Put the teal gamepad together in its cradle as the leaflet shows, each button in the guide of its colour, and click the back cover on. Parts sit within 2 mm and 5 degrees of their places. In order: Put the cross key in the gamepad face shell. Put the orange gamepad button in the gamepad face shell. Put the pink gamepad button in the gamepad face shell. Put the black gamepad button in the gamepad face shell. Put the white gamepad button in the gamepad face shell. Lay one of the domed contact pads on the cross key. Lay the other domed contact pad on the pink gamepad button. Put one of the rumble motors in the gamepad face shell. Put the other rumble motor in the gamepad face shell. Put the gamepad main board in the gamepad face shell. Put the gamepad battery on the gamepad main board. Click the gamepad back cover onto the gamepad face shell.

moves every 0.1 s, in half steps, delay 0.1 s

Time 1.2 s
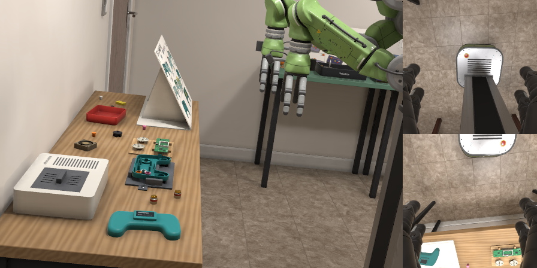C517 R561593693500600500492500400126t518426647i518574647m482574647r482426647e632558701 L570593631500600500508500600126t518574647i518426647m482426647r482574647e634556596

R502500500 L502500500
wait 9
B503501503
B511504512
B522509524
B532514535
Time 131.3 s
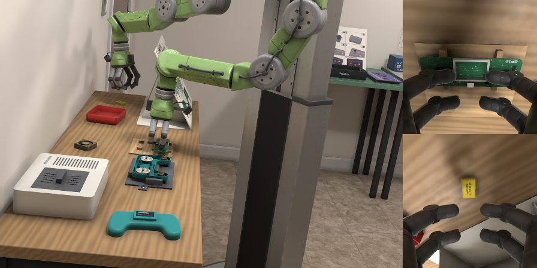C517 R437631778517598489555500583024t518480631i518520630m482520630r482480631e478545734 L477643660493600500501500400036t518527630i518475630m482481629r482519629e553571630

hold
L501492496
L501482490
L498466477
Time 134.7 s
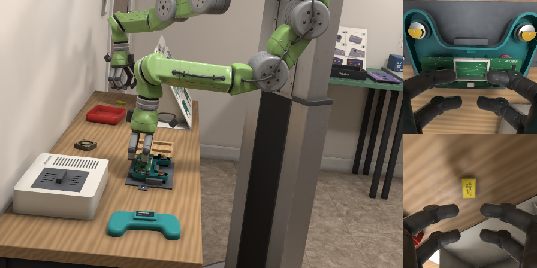C517 R437631778517598489555500583024t518480631i518520630m482520630r482480631e478545734 L469638607493600501500501400035t518527631i518476631m482483628r482517628e549570620

L503504500
Lt500497499i500504498
Lt500499500i500501500
Lt500501500i500499500m500499500r500501500
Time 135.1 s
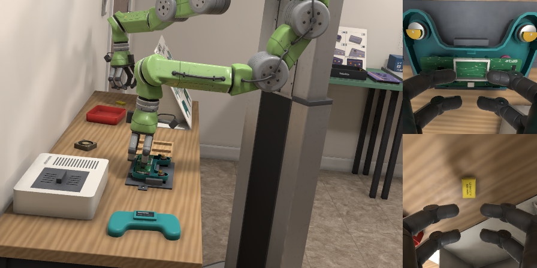C517 R437631778517598489555500583024t518480631i518520630m482520630r482480631e478545734 L469638607493600501500501400035t518527631i518476631m482483628r482517628e549570620

Lt500502500m500498500r500502500
Lt500503500i500497500m500497500r500503500
Lt500504500i500495500m500492501r500508501
Lt500501500i500497500m500492502r500508502
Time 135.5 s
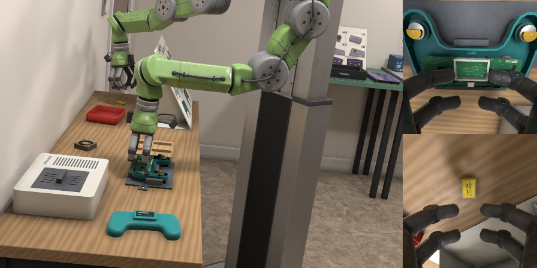C517 R437631778517598489555500583024t518480631i518520630m482520630r482480631e478545734 L469638607493600501500501400041t518530631i518473631m482479629r482521629e549570620

Lt500499500m500493502r500507502
Lm500496501
hold
Lt500499500r500501500
L503498500
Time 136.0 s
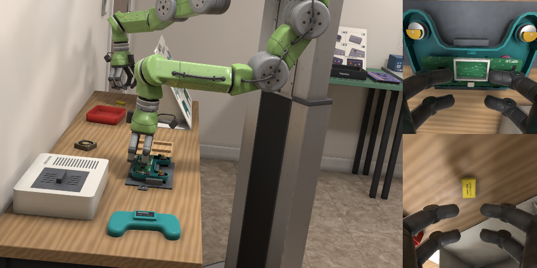C517 R437631778517598489555500583024t518480631i518520630m482520630r482480631e478545734 L469638607493600501500501400041t518529631i518472631m482473630r482527631e549570620

R503500500 L503490497500502500500
R504502498500502500500 L504482493500504500500
R503506497 L504474480500512500500
R503508497 L506470463500522500500t500502499i500498500m500497500r500503500
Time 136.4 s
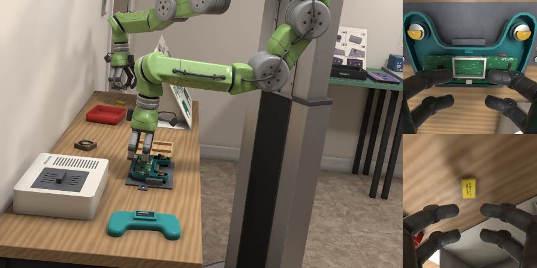C517 R437632778517598488556500583024t518480631i518520630m482520630r482480631e478545734 L469635605493600501496501400041t518528631i518472631m482472630r482528631e550570619

R503510500 L508480444501534498500t500504500i500496501m500495501r500505501
R503512500 L511490428500544497500
R503516500 L513498411498552499500
R501518498 L516498398498560499500i500499500r500501500
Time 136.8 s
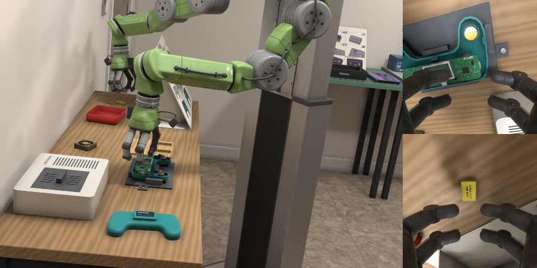C517 R437635778518598488556500583024t518480631i518520630m482520630r482480631e477546734 L471632591494600504466502406048t518532631i518468632m482468631r482532631e547568615

R501520498 L517498391497564497500
R503522500 L519498392496566499500
R503520500 L520500391496566499500
R503518500 L521500389496564499500
